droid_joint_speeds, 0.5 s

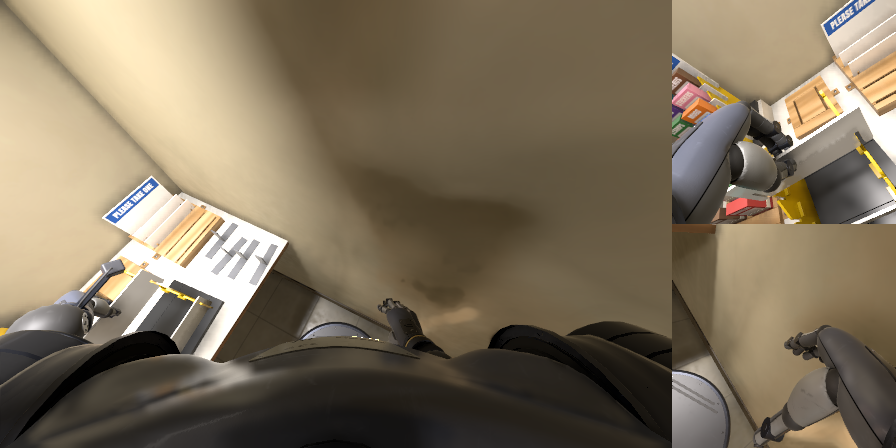R joints -57 12 -15 132 -12 -39 21, 174 -142 899, -5 11 -99, 100 8 -5, 96, tips 15 -12 123, 21 106 124, 4 106 125, -13 107 122, -28 104 102. L joints -44 14 44 141 8 -83 51, 208 506 1047, 2 6 -100, -38 -92 -7, 0, tips 15 -39 124, 23 -53 125, 6 -53 125, -10 -43 56, -22 -42 51. Torso joints 890. Base. Camera 116 -1 1584, 50 -1 -87, -2 -100 0

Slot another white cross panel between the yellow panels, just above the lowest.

[0.00, 0.00, 0.00, 0.00, 0.00, 0.00, 0.00, 0.00, 0.000, 0.000, 0.000, 0.000, 0.000, 0.000, 0.000, 0.000, 0.000, 0.000, 0.000, 0.000, 0.000, 0.000, 0.000, -0.19, -0.17, -0.30, -0.04, -0.32, 0.29, 0.22, 1.00, 0.000, 0.000, 0.000, 0.000, 0.000, 0.000, 0.000, 0.000, 0.000, 0.000, 0.000, 0.000, 0.000, 0.000, 0.000, 0.000, 0.000, 0.000, 0.000]
